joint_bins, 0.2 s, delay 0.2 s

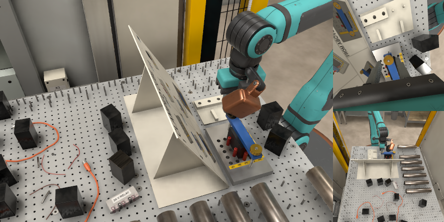R joints 3 -28 122 0 86 -72, 373 -18 121, 0 0 -100, -93 36 0, 39. Base. Camera 857 377 726, -38 -58 -72, -83 55 0

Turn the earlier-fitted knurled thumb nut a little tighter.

128 128 130 128 126 128 90 128 128 128
